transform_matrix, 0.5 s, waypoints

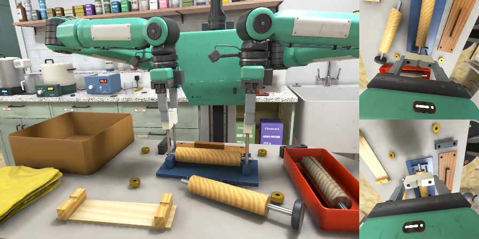R 515 -114 163, 4 4 -100, -99 10 -4, 75. L 536 92 163, 3 -3 -100, -99 10 -3, 75. Base. Camera 1138 32 334, -94 -18 -29, -17 98 -5
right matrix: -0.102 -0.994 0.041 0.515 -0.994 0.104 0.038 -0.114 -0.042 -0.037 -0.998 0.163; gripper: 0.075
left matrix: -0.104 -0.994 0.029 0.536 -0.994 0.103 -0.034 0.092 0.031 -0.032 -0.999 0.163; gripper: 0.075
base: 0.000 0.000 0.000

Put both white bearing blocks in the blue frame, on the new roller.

right matrix: -0.102 -0.994 0.024 0.517 -0.994 0.103 0.033 -0.112 -0.035 -0.020 -0.999 0.115; gripper: 0.063
left matrix: -0.104 -0.994 0.020 0.537 -0.994 0.103 -0.033 0.090 0.031 -0.023 -0.999 0.116; gripper: 0.063
